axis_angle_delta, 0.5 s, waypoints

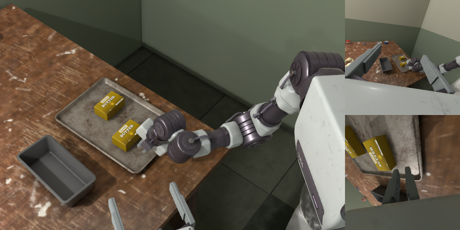R 470 -385 911, 34 -31 -89, -65 61 -46, 14. L 487 71 1384, 24 -97 -7, -97 -24 -7, 104. Camera 506 475 2093, -10 -64 -76, -99 11 4

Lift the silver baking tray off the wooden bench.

right position: -0.5 -0.1 -4.5; rotation: -0.91 -0.10 -0.41 0.6
left position: 0.0 0.1 0.0; rotation: -0.52 -0.82 -0.25 0.1
